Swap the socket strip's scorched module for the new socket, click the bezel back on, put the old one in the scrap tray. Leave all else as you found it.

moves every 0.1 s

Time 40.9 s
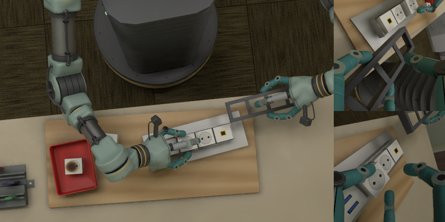C585 R514810252579557521550459423047t500470647i527516647m472516647e430805292 L568805280427565480437424485058t500534647i533481647m466480647e618796355

Rt500511500i490494500m510494500
Rt500503499i496497499m504498499
Rt500510496i487493494m513493494
Rt500501500i499499500m502499500
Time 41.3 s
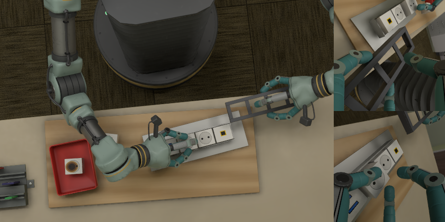C585 R514810252579557521550459423027t500479645i518510645m481511645e430805292 L568805280427565480437424485058t500534647i533481647m466480647e618796355

Rt500508498i491495497m509495497
Rt500498502i503501503m497501503
Rt500502499i496498499m503498499
Rt500509496i489493494m511493494
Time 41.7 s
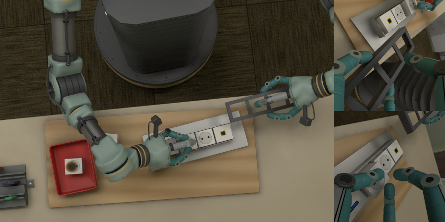C585 R514810252579558521550459423019t500482645i514508645m485509645e430805292 L568805280427565480437424485058t500534647i533481647m466480647e618796355

R499499501t500498501i503502501m498501501
R499502501
R499506501
R499508501
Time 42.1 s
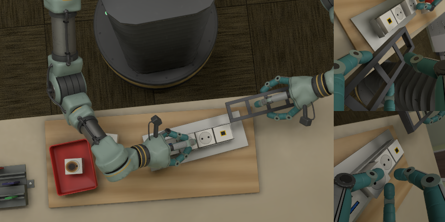C585 R514811252579558521550459423021t500481646i516509646m485509646e430806292 L568805280427565480437424485058t500534647i533481647m466480647e618796355

R498509501i501501501
R498509501
R497510501
R497512500m499500501
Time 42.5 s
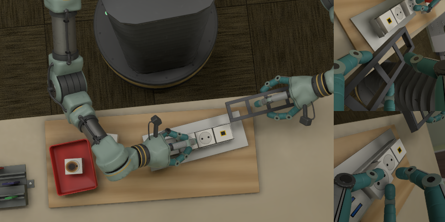C585 R515813252580557521550459423022t500482646i517510647m484510646e431807293 L568805280427565480437424485058t500534647i533481647m466480647e618796355

R497514500m498499501
R497516500t500497502
R498517500t500495503m497497501
R498518500t500492504m495497502
